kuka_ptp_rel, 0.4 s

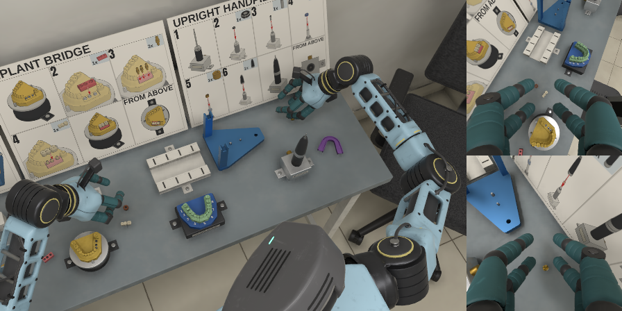R joints 49 54 -42 73 92 -73 37, 591 -323 869, 31 49 -82, 85 -53 0, 25, tips 19 -22 135, 19 19 135, -19 21 135, -19 -20 135. L joints 36 52 -17 120 86 -93 72, 457 182 1001, 25 -52 -82, -90 -43 0, 24, tips 19 20 131, 19 -20 131, -19 -20 131, -19 20 131. Torso joints 648. Base. Camera -30 177 2032, 41 -23 -88, -40 -92 6

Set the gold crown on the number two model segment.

R: GRIP(111.5)
R: SET_thumb({thumb_x 0.0, thumb_y -25.3, thumb_z -5.6})
R: SET_index({index_x 0.0, index_y 28.1, index_z -5.6})
R: SET_middle({middle_x 0.0, middle_y 23.9, middle_z -5.4})
R: SET_ring({ring_x 0.0, ring_y -24.5, ring_z -5.5})
L: GRIP(24.2)
